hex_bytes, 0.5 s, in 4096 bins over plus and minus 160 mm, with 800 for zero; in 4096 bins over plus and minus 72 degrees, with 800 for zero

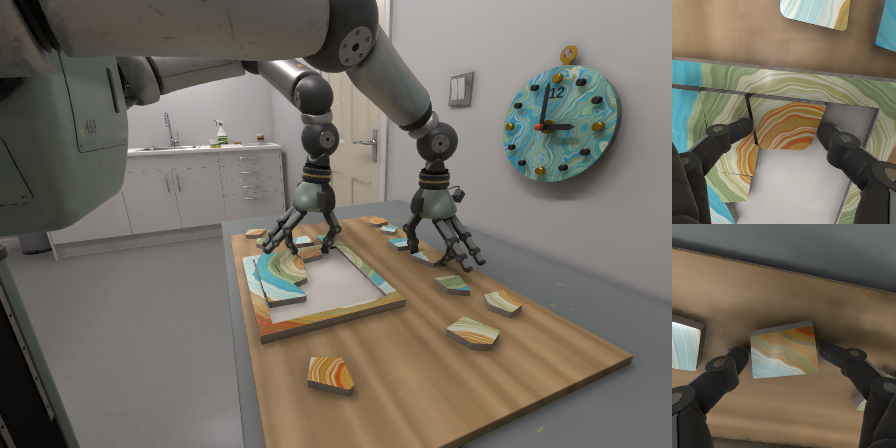R 197 272 607, 1 100 -1, 60 -1 -80, 58, tips 0 -39 145, 23 103 129, 0 37 147, -23 103 129. L -64 258 623, -14 99 -5, 92 15 35, 53, tips 0 37 145, 23 -91 138, 0 -34 147, -23 -96 135. Base. Camera 305, -1 31 95, 100 2 0

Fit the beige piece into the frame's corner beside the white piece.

7F87FD7E3800800800B508008287FC8007DF8218007C78018007DF82186C89473D8117E471A7A680084D80180078B7A98007A98018007CD7D6800800800
